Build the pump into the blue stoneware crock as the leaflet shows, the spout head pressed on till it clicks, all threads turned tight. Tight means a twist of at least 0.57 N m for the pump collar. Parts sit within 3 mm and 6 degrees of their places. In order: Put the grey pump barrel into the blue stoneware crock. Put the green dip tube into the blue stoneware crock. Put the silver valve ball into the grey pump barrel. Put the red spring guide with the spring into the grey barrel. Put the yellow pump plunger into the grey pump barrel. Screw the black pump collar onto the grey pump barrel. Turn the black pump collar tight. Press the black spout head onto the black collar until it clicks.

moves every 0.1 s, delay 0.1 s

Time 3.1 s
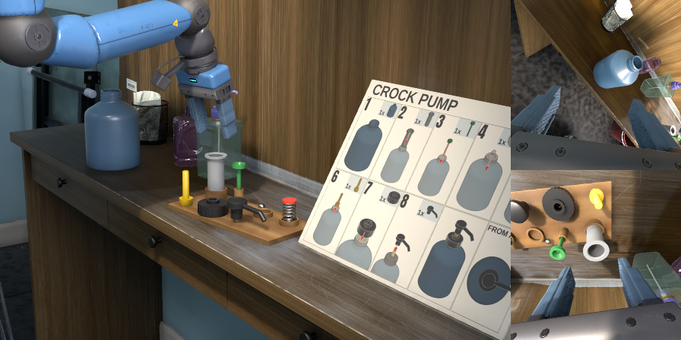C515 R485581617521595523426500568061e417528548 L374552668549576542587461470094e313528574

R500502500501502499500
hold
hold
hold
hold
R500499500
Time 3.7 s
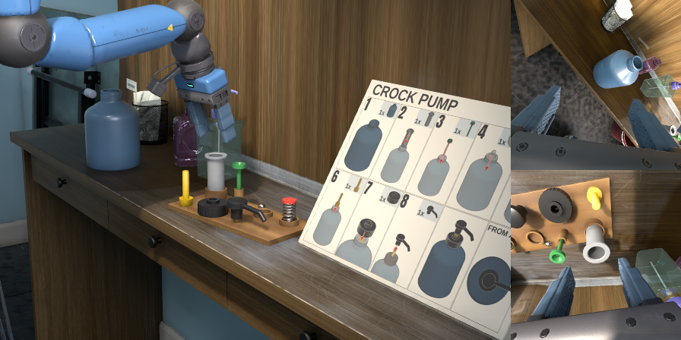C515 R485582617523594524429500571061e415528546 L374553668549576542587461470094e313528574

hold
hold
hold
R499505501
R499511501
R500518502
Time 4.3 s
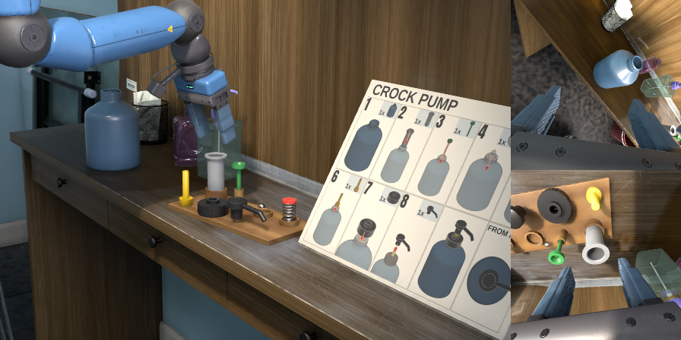C515 R485584618523594524429500570061e415528547 L374553668549576542587461470094e313528574

R501521503
R501518503
R501511502500500500470
R500505500
R500502500
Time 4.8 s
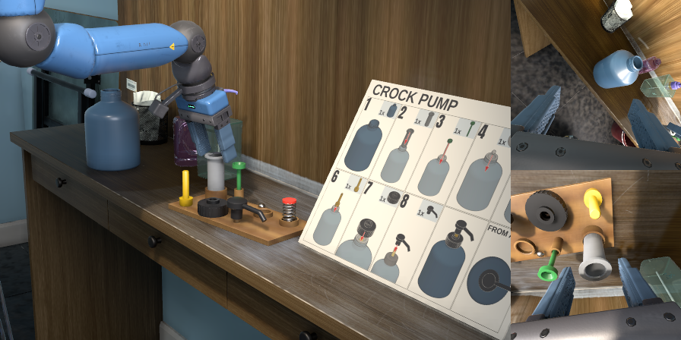C515 R485593619523594524429500570061e416528548 L374553668549576542587461470094e313528574

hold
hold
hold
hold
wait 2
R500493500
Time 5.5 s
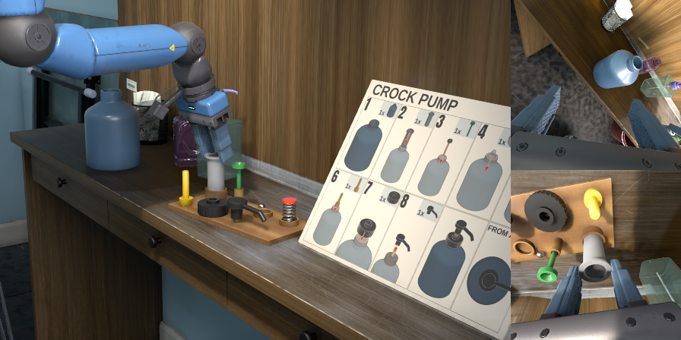C515 R485593619523594524429500570042e416528548 L374553668549576542587461470094e313528574

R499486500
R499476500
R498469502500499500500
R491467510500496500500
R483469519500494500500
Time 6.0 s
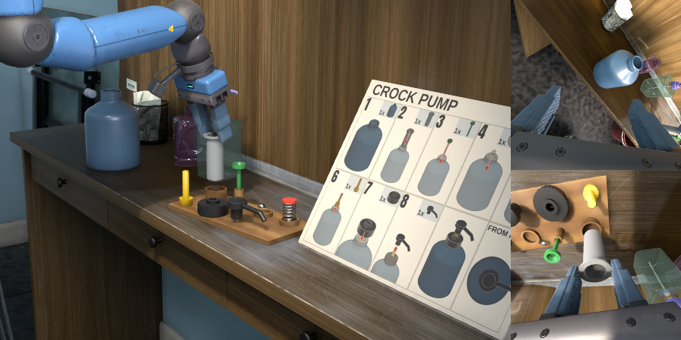C515 R484581620523594524428500569043e416528547 L374553668549576542587461470094e313528574

R476472528500493500500
R471474535500492500500
R468477537500491500500
R467479538500491500500
R467480538500492501500
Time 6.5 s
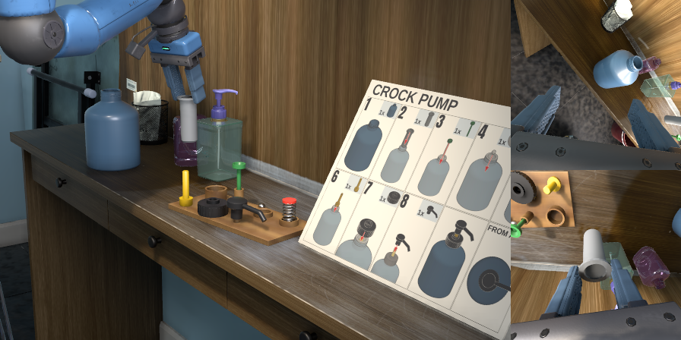C515 R469567637520594527419501558042e419528552 L374553668549576542587461470094e313528574

R467480538500492501500
R466480538500492500500
R466480538500492500500
R467480538500491501500
R467480537500491501500
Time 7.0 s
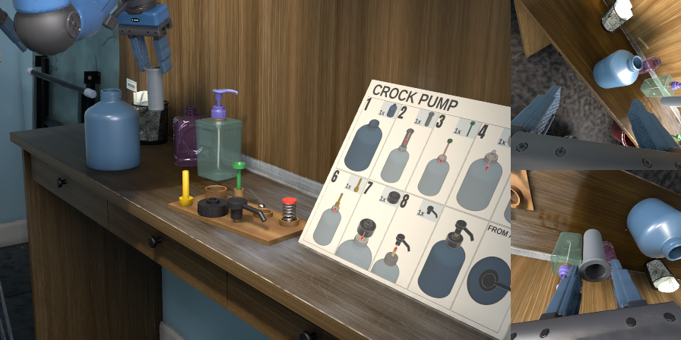C515 R451556658515594529411501545042e422526566 L374553668549576542587461470094e313528574

R467480537500492500500
R467480537500492500500
R467481537500492501500
R468485536501492501500
R473494531501493500500
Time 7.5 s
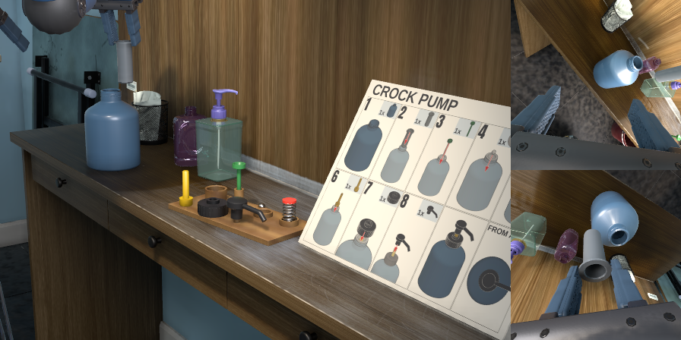C515 R433545679510595531405500530042e420520585 L374553668549576542587461470094e313528574

R479502523500495500500
R486507515500497500500
R492509509501497500500
R497506503
R500502500
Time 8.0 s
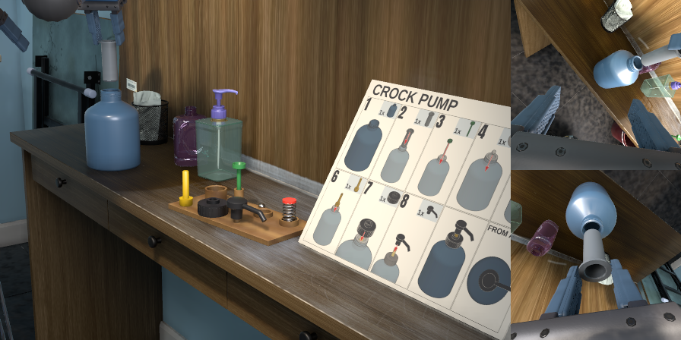C515 R424548689508594532403500522042e417515594 L374553668549576542587461470094e313528574

hold
hold
R500505500
R500511501
R500516501
R501519500
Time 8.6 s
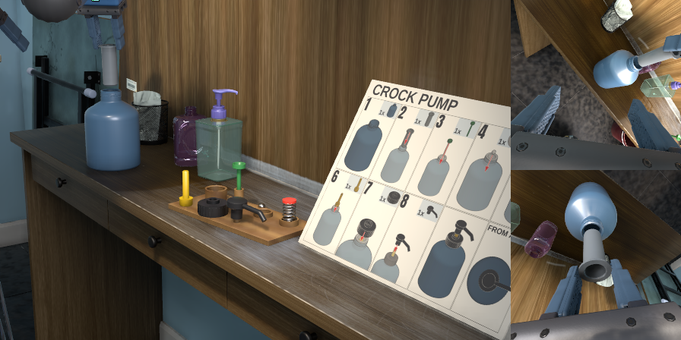C515 R424551690508594532403500522042e418516593 L374553668549576542587461470094e313528574

R500525499
R500531499
R500534499
R500532500
R500524500
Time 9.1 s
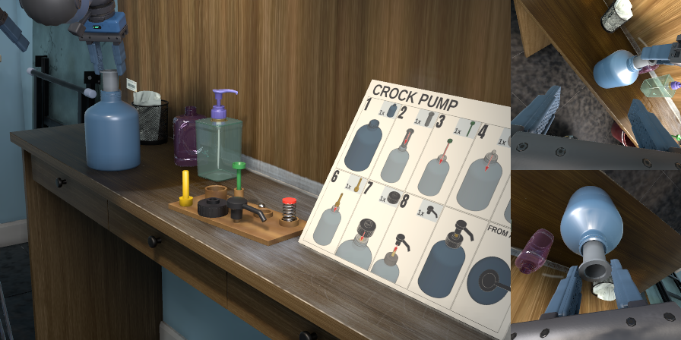C515 R424566689508594532403500522042e418517591 L374553668549576542587461470094e313528574

R500515499500500500514
R500507499
hold
hold
hold
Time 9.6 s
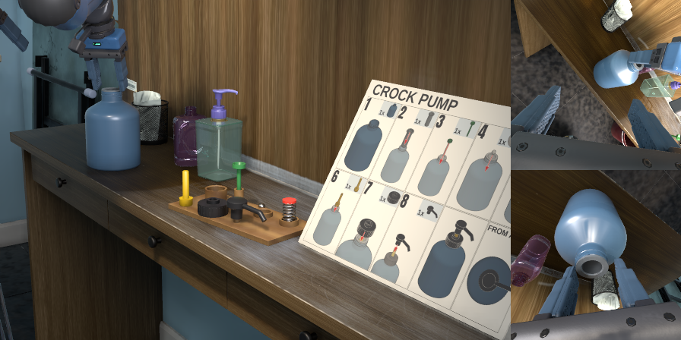C515 R424572690508594533403500522056e417517591 L374552668549576542587461470094e313528574

hold
hold
hold
hold
hold
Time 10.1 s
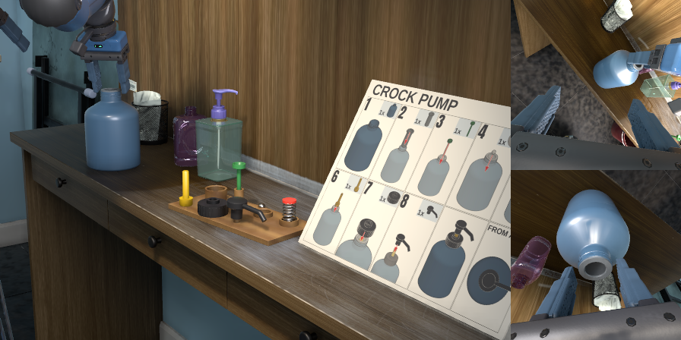C515 R424574689508594532403500523056e418517590 L375553668549576542587461470094e313528574

hold
R501494500500501500500
R502488498500502500500
R507485491500503500500
R514485483500505500500
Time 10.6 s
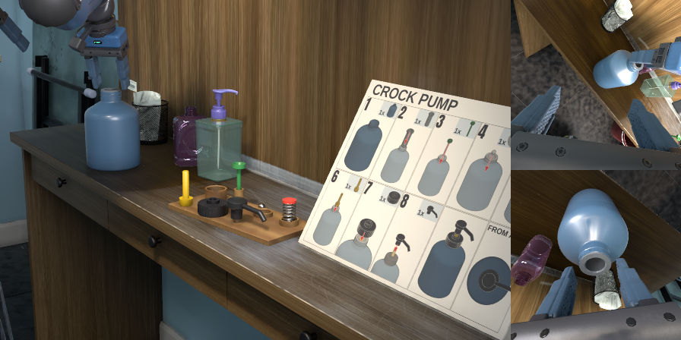C515 R425571689508594532403500524056e417517590 L374553669549576542587461470094e313528574

R523490473500507500500
R530496464500508500487
R534501460500509500500
R536503459500510500500
R536505459499510500500
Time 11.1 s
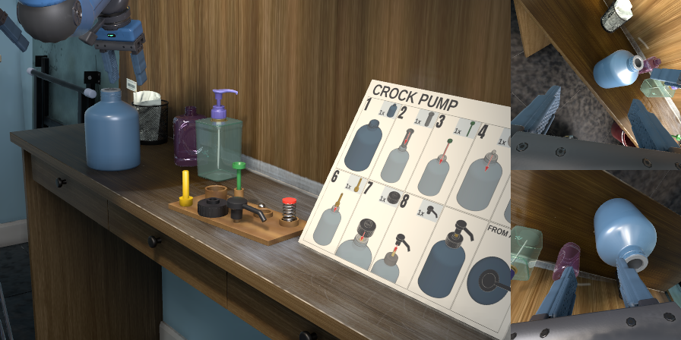C515 R436566676512594531406500535056e420523577 L374553668549576542587461470094e313528574

R535506460499509500500
R535506460500509500500
R535506459500510500500
R535507460500510499500
R536507460500509499500
